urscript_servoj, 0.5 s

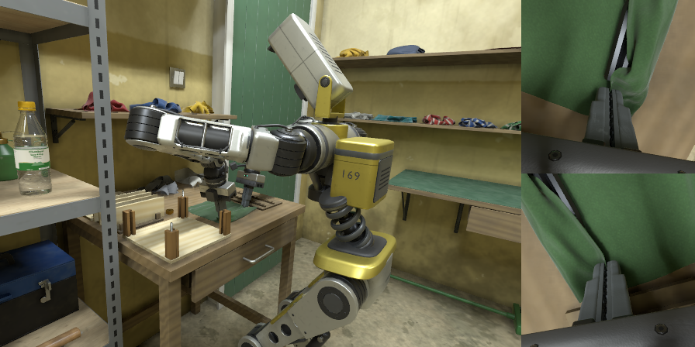R joints 97 34 -110 116 -90 58 -1, 369 -52 820, 0 26 -97, 99 -16 -4, 2. L joints 102 44 -117 124 -90 55 -2, 344 99 821, 0 -26 -96, -98 -17 5, 1. Torso joints 332. Base. Camera -298 791 1182, 57 -79 -22, -80 -59 6
servoj([1.6868, 0.5941, -1.9280, 2.0200, -1.5632, 1.0104, -0.0092]) # right
rq_move(251) # right
servoj([1.7754, 0.7640, -2.0390, 2.1702, -1.5705, 0.9588, -0.0402]) # left
rq_move(252) # left
set_torso([0.332])
set_base([0.000, 0.000, 0.0000])

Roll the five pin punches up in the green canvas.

servoj([1.7197, 0.6126, -1.9038, 2.0515, -1.5300, 1.0399, -0.0026]) # right
rq_move(254) # right
servoj([1.8143, 0.7914, -2.0119, 2.2008, -1.5250, 0.9958, -0.0468]) # left
rq_move(255) # left
set_base([0.000, 0.000, -0.0002])
